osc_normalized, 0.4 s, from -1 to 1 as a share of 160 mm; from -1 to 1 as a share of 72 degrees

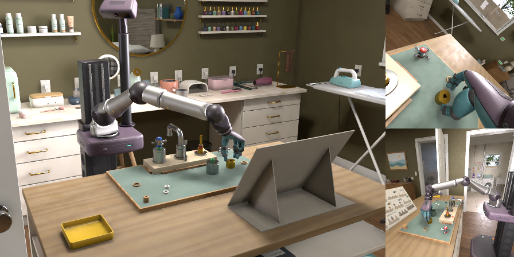R 615 383 66, 0 -1 -100, -20 98 -1, 43, tips 15 18 124, 24 76 125, 7 76 125, -10 40 66, -21 39 60. Base. Camera 2002 -533 674, -85 45 -28, 47 89 1

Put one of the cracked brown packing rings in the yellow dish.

[-0.255, -0.145, 0.452, 0.005, -0.005, -0.203, 0.26, 0.000, 0.029, 0.000, 0.001, -0.034, 0.000, 0.000, -0.025, 0.000, 0.000, 0.000, 0.000, 0.000, 0.000, 0.000, 0.000, 0.000, 0.000]
